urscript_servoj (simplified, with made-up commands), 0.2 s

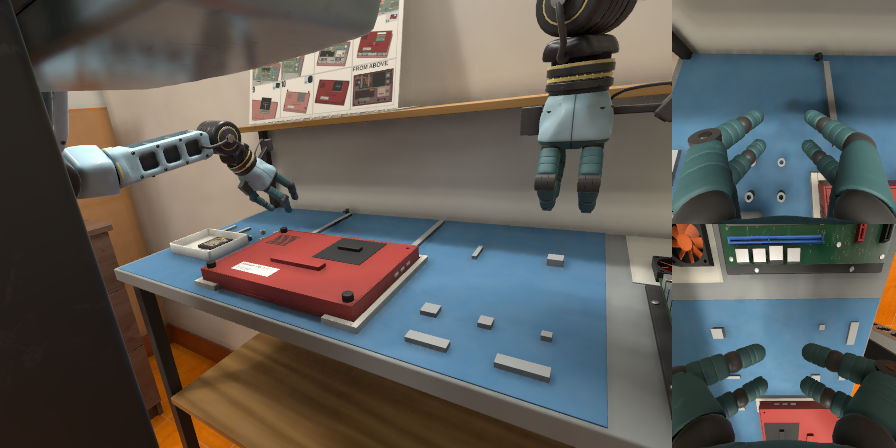R joints 85 64 -109 125 -105 72 63, 369 -226 930, 0 0 -100, -100 0 0, 30, tips 19 -23 109, 19 23 109, -19 23 109, -19 -23 109. L joints -13 31 5 111 -153 57 -82, 493 363 880, 65 0 -76, 0 -100 0, 41, tips 19 28 132, 19 -28 131, -19 -28 131, -19 28 131. Torso joints 780. Base. Camera -114 -250 1073, 76 57 -30, 57 -81 -11
right: servoj([1.4900, 1.1252, -1.8940, 2.1783, -1.8369, 1.2627, 1.0986])
right: rq_move(187)
right: set_thumb([0.019, -0.023, 0.109])
right: set_index([0.019, 0.023, 0.109])
right: set_middle([-0.019, 0.023, 0.109])
right: set_ring([-0.019, -0.023, 0.109])
left: servoj([-0.2337, 0.5474, 0.0953, 1.9315, -2.6653, 0.9905, -1.4376])
left: rq_move(162)
left: set_thumb([0.019, 0.028, 0.132])
left: set_index([0.019, -0.028, 0.131])
left: set_middle([-0.019, -0.028, 0.131])
left: set_ring([-0.019, 0.028, 0.131])
set_torso([0.780])
set_base([0.000, 0.000, 0.0000])

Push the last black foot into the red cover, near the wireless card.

right: servoj([1.4895, 1.1241, -1.8942, 2.1768, -1.8373, 1.2622, 1.0985])
right: set_thumb([0.019, -0.022, 0.108])
right: set_index([0.019, 0.023, 0.108])
right: set_middle([-0.019, 0.023, 0.108])
right: set_ring([-0.019, -0.024, 0.108])
left: servoj([-0.2790, 0.4659, 0.1114, 1.8654, -2.7108, 0.6971, -1.5118])
left: set_middle([-0.019, -0.029, 0.131])
left: set_ring([-0.019, 0.029, 0.131])
